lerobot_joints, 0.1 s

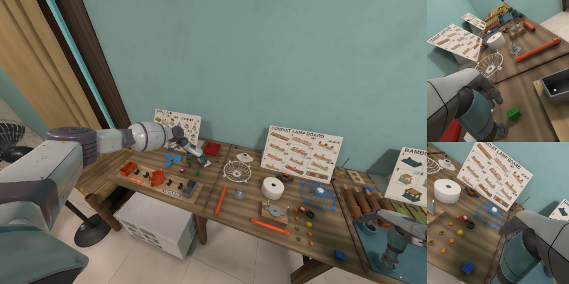R joints 31 90 -43 127 50 -50 53, 494 -430 991, -7 0 -100, 100 0 -7, 119, tips 21 -14 152, 30 130 154, 6 130 154. L joints 81 53 -96 70 126 -51 -79, 720 360 868, 1 0 -100, -25 97 0, 44, tips 21 -26 153, 34 -90 154, 9 -90 154. Torso joints 557. Base. Camera 126 29 1552, 76 27 -60, 34 -94 0
{"right_j1.pos": 30.9, "right_j2.pos": 89.9, "right_j3.pos": -42.6, "right_j4.pos": 127.4, "right_j5.pos": 49.7, "right_j6.pos": -50.3, "right_j7.pos": 52.6, "right_grip.pos": 100, "right_thumb_x.pos": 21.3, "right_thumb_y.pos": -13.6, "right_thumb_z.pos": 151.9, "right_index_x.pos": 29.9, "right_index_y.pos": 129.6, "right_index_z.pos": 153.6, "right_middle_x.pos": 5.8, "right_middle_y.pos": 130.3, "right_middle_z.pos": 154.5, "left_j1.pos": 81.4, "left_j2.pos": 52.9, "left_j3.pos": -96.4, "left_j4.pos": 70.2, "left_j5.pos": 126.3, "left_j6.pos": -51.1, "left_j7.pos": -78.6, "left_grip.pos": 37, "left_thumb_x.pos": 21.2, "left_thumb_y.pos": -26.0, "left_thumb_z.pos": 153.3, "left_index_x.pos": 33.9, "left_index_y.pos": -89.7, "left_index_z.pos": 154.5, "left_middle_x.pos": 8.7, "left_middle_y.pos": -90.4, "left_middle_z.pos": 154.3, "t1.pos": 556.9, "forward.pos": 0.0, "left.pos": 0.0, "turn_left.pos": 0.0}

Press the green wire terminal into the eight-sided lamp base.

{"right_j1.pos": 30.9, "right_j2.pos": 89.9, "right_j3.pos": -42.6, "right_j4.pos": 127.4, "right_j5.pos": 49.7, "right_j6.pos": -50.3, "right_j7.pos": 52.6, "right_grip.pos": 100, "right_thumb_x.pos": 21.2, "right_thumb_y.pos": -13.5, "right_thumb_z.pos": 151.9, "right_index_x.pos": 30.0, "right_index_y.pos": 129.5, "right_index_z.pos": 153.6, "right_middle_x.pos": 5.7, "right_middle_y.pos": 130.2, "right_middle_z.pos": 154.5, "left_j1.pos": 80.8, "left_j2.pos": 53.5, "left_j3.pos": -96.5, "left_j4.pos": 71.5, "left_j5.pos": 125.9, "left_j6.pos": -49.8, "left_j7.pos": -77.8, "left_grip.pos": 35, "left_thumb_x.pos": 21.2, "left_thumb_y.pos": -28.0, "left_thumb_z.pos": 153.3, "left_index_x.pos": 33.9, "left_index_y.pos": -88.7, "left_index_z.pos": 154.5, "left_middle_x.pos": 8.7, "left_middle_y.pos": -89.4, "left_middle_z.pos": 154.3, "t1.pos": 556.8, "forward.pos": 0.0, "left.pos": -0.1, "turn_left.pos": 0.0}
